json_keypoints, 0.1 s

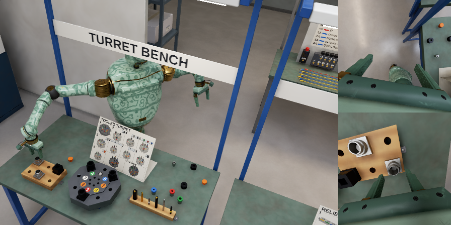R 126 -724 113, -1 -1 -100, -81 -59 1, 56. L 338 368 330, 31 11 -94, 30 -95 -1, 110. Base. Camera 1574 -718 1511, -65 43 -63, 50 86 7
{"right": {"points": [127.2, -723.8, 232.7, 156.6, -702.0, 112.2, 95.2, -746.9, 113.2]}, "left": {"points": [301.0, 354.6, 443.2, 357.6, 305.5, 329.2, 318.8, 429.6, 330.6]}, "base": [0.0, 0.0, 0.000]}

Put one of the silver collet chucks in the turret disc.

{"right": {"points": [129.4, -725.0, 225.4, 159.0, -703.5, 104.9, 97.1, -747.9, 105.8]}, "left": {"points": [301.1, 354.6, 443.2, 357.7, 305.5, 329.2, 318.8, 429.6, 330.6]}}
